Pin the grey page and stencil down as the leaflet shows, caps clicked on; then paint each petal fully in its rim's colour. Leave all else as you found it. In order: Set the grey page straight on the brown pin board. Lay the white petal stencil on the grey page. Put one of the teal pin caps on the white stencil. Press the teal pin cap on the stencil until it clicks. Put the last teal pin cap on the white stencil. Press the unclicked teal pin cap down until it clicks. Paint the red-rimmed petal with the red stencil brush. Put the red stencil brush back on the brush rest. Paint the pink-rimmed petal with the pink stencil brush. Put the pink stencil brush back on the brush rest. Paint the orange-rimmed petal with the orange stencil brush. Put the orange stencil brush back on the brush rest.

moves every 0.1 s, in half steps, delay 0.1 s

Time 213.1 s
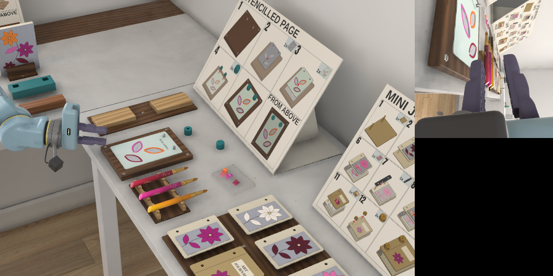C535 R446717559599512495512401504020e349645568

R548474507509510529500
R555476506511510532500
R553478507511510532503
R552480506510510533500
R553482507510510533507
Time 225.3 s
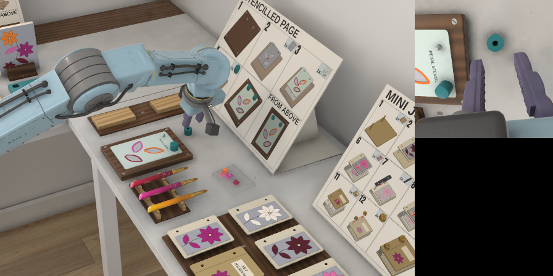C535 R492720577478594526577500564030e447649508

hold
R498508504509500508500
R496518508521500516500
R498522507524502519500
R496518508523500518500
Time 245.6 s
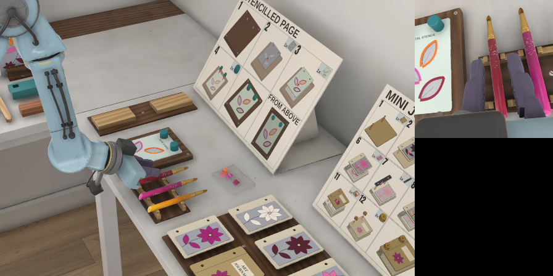C535 R474719533576550541547500412023e416614512

R499526498
R502522496
R503518497
R502510499
hold
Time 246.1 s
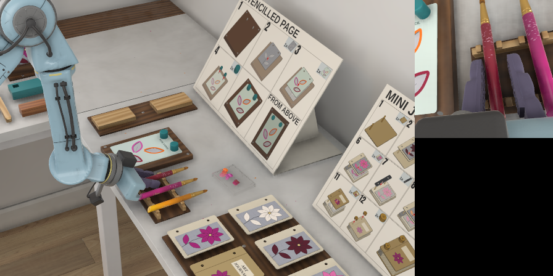C535 R474726533577550540547500412023e422620515

hold
R500500500500500500477
hold
hold
hold
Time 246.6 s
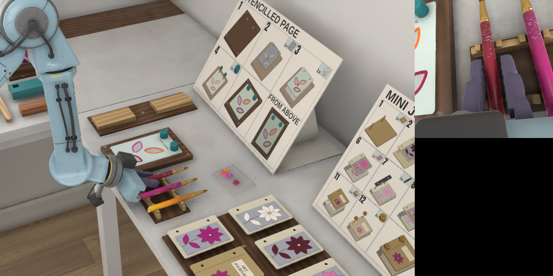C535 R474726533577550541547500412011e422620515

hold
R500500500
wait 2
R503478500498500501500
R507458499497500505500
R521458498492500515500
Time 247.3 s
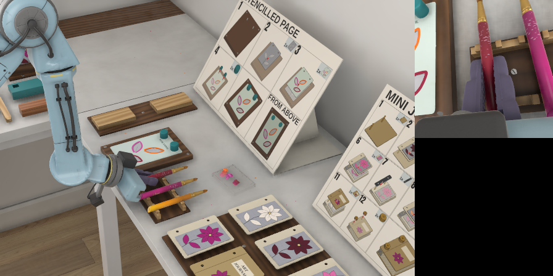C535 R474725533576550540547500412010e421618514

R534472497487500524500
R541480496483500530500
R542482494483500530500
R542486494483498530500
R540486492483498530500
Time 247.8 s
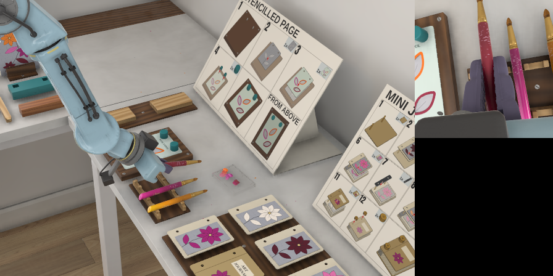C535 R483717532564570534547500412010e413609506

R540484492483500530500
R540482492485500529500
R540484492485500529500
R540484492483500530500e545528457
R539484493483500530500
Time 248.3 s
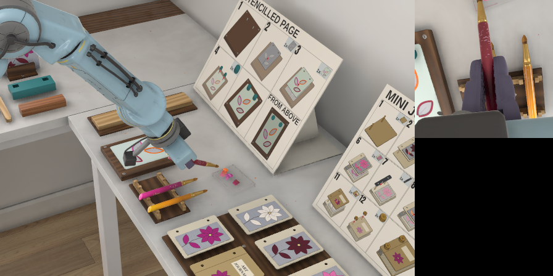C535 R494712530542588522547500412010e423611488

R539482493485500531500
R539484493485500531500
R539484493483500530500
R539488493483500530500
R538490492483500530500
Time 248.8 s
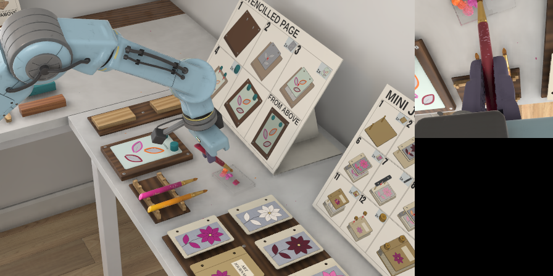C535 R505708529515599508548500412010e434622487

R525494495488500520500
R510498499
R500498500500500503500
hold
R500500500
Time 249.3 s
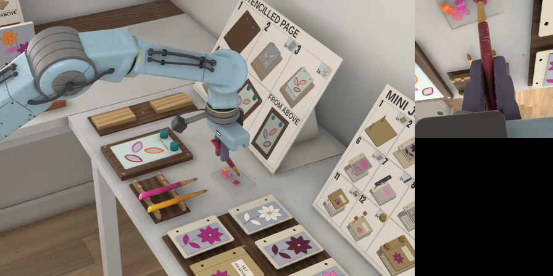C535 R510706528500600500548500412010e441631492

hold
hold
R498510501
R497522503
R498526501
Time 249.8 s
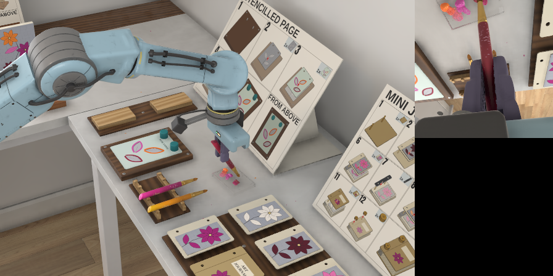C535 R510708528500600500548500412010e441632492

R500518500
R499510498
R497508500
R496508498
R496506498
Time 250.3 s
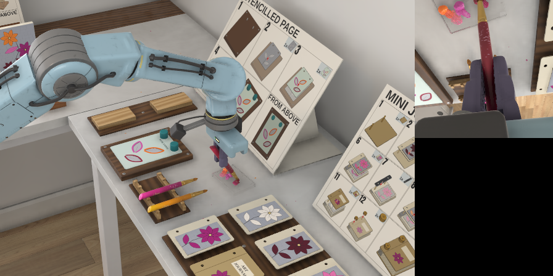C535 R510710528501600500548500412010e442632492

R492492499
R484474506
R453470516
R418480527
R399488533
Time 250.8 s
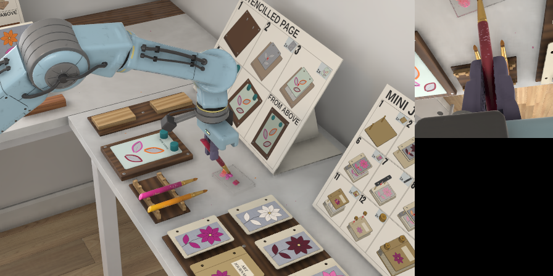C535 R502706530500600500548500412010e438627492

R396492532
R397494529e446450501
R398492531e447456503
R399492533
R396494532
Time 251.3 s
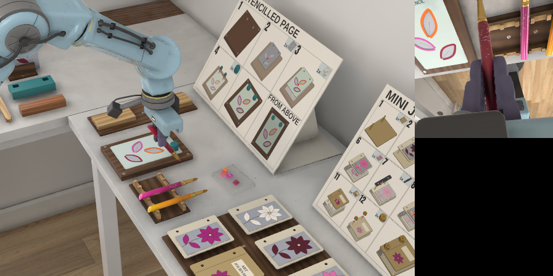C535 R475704539500600500548500412010e423612493

R400502530
R404512529
R436512520
R475506508
hold
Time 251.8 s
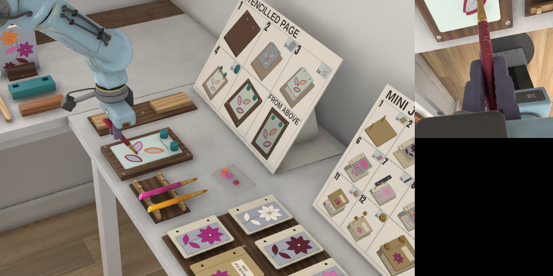C535 R452706546500600500548500412010e411605496

R500500500
hold
hold
R499510498
R497518497
R500520497
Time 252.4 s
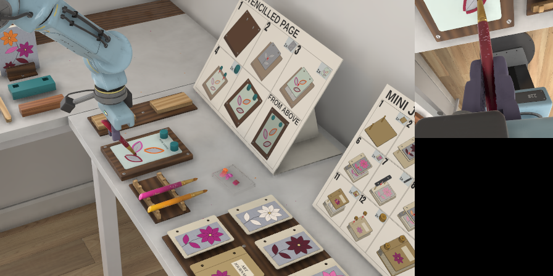C535 R452707545500600500548500412010e411605496

R503514497
R509508495
R513504494
R506504498
R494504502
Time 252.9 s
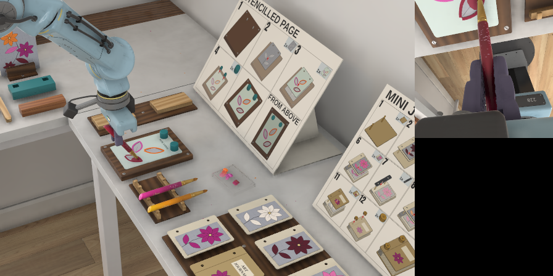C535 R454709544500600501548501412010e413606497

R482504507
R475502511
R472502513
R473502512
R479502510
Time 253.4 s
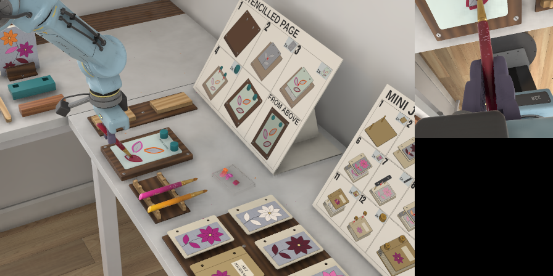C535 R449709547501600500548500412010e410605498

R485502507
R496502501
R504502492
R514502486
R520502483
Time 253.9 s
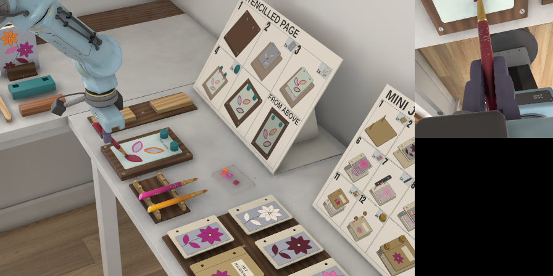C535 R447709547500600501548501412010e409604498

R527502485
R528502490
R523502496
R516502500
R505502503
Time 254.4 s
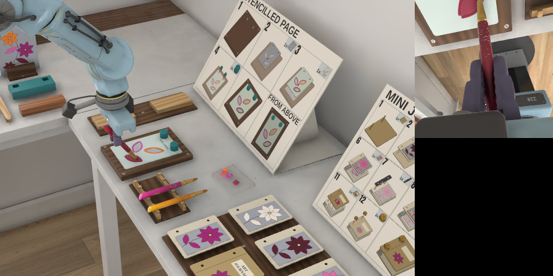C535 R453709544500600500548501412010e412606497

R496502508
R486502514
R480502517
R475502513
R472502510
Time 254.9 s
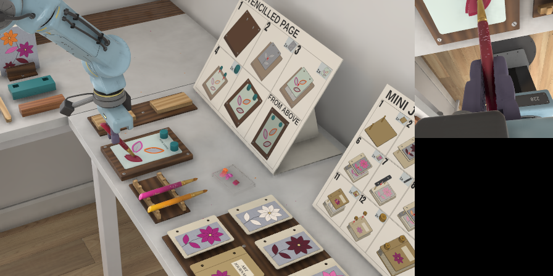C535 R451709547500600500548500412010e411606498

R475502505
R483502501
R495502497
R505502493
R515502487
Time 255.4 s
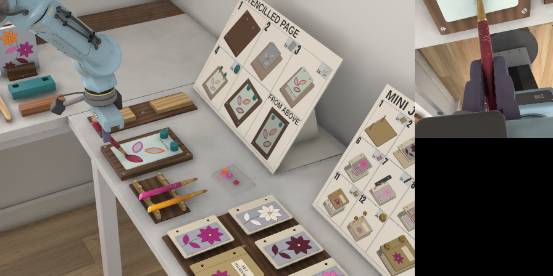C535 R447709548500600501548500412010e409604499

R521502485
R527502485e518508490
R527502488e519508492
R522502492e515508496
R516502497
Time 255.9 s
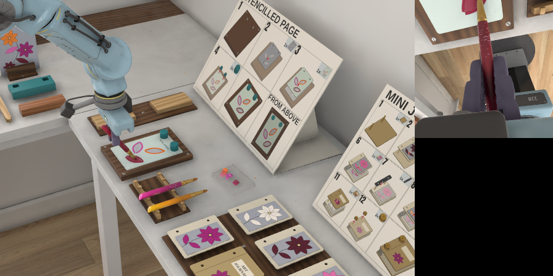C535 R452709544500600500548501412010e412605497

R506502500
R497502505
R485502513
R479502515
R475502513
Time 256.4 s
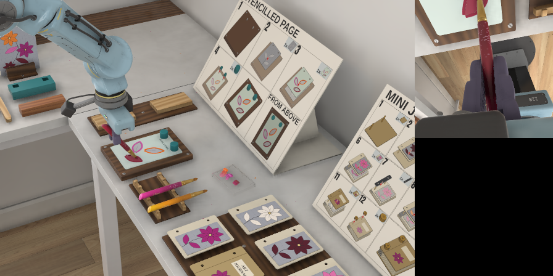C535 R452709546500600500548500412010e412606497

R474502509
R477502507
R485502504
R494500500
R503492497
